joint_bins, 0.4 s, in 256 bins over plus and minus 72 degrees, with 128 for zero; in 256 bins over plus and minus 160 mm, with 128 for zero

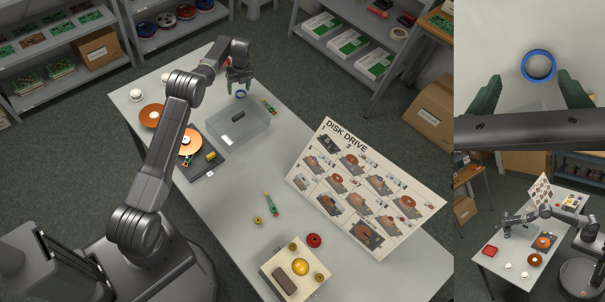R joints -32 75 24 1 82 -38, 732 341 45, -1 0 -100, 93 -36 -1, 72. Torso joints 492. Base. Camera 81 -389 1100, 33 41 -85, 79 -62 1

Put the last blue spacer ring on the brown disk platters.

129 132 121 128 131 127 167 128 128 128 128
